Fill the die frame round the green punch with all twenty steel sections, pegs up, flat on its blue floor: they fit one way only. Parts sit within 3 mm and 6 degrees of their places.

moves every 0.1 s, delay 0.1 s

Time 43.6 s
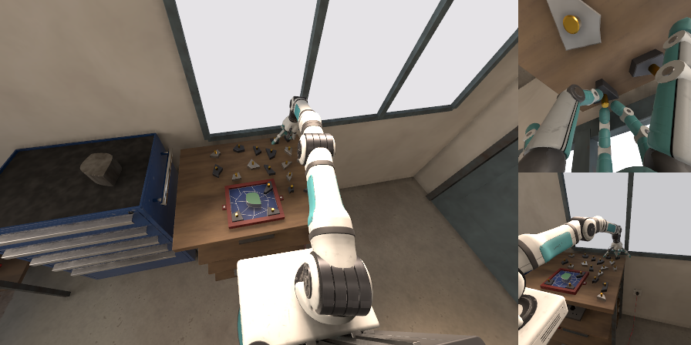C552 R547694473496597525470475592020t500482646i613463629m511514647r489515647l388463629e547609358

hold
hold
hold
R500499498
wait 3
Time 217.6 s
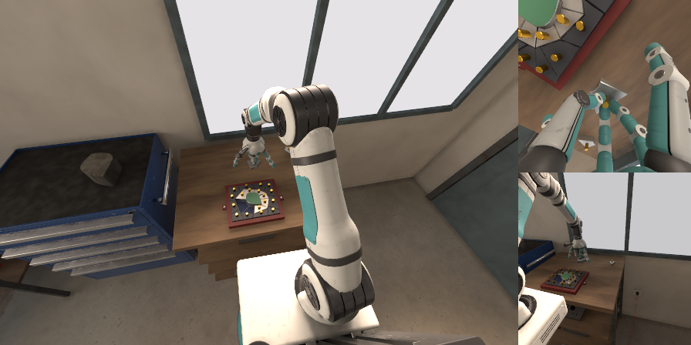C552 R496678407500600500494500600006t500489647i590471645m507510647r494509647l405470643e524557329

R491498463499460500500
R491498463499460500500
R491498464500460500500
R491498464500460500500
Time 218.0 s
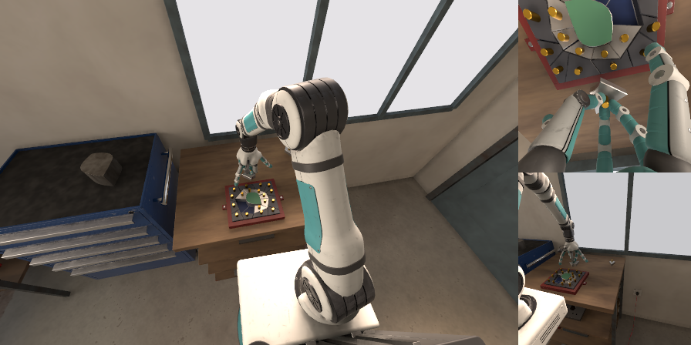C552 R492678391500600500438500579006t500489647i590471645m507510647r494509647l405470643e523551320

R491498464499460500500
R491498463499460500500
R491498463500460501500t500517490i499500501m490485489r509488491
R492498463500460501500
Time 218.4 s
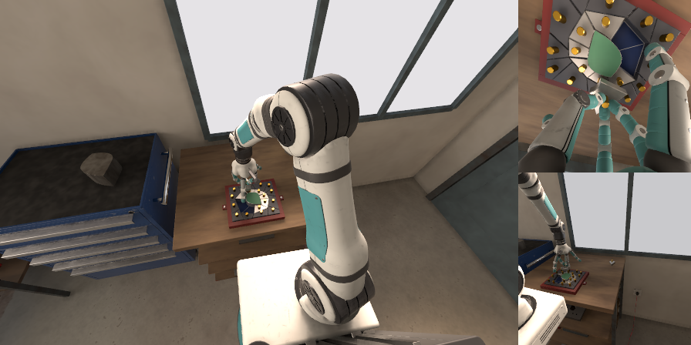C552 R487678376500600500404500529006t500489647i590471645m507510647r494509647l405470643e523545312

R492498466499462500500
R492499469499466500500
R494504476500473500500
R497510484500482500500
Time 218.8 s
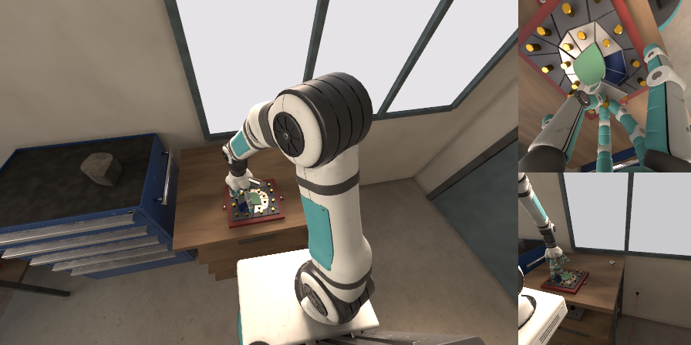C552 R483679362500600500403500476006t500489647i589471645m507509647r494509647l405470643e523542305

R499512491499491500500
R501511496499497500500
R501506499
R501501499500500501500
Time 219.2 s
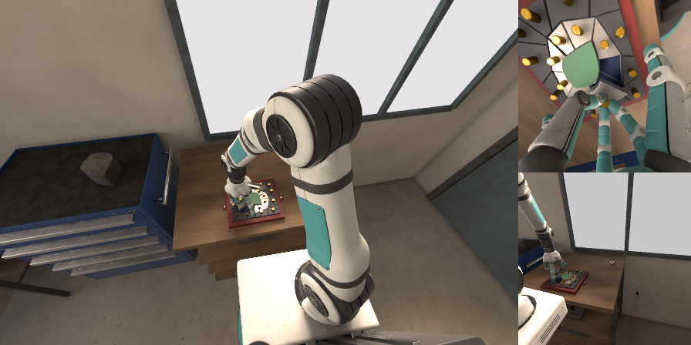C552 R483684359500600499407500463006t500489647i589471645m507509647r494509647l405470643e520543305

hold
hold
hold
R503497501500500499500
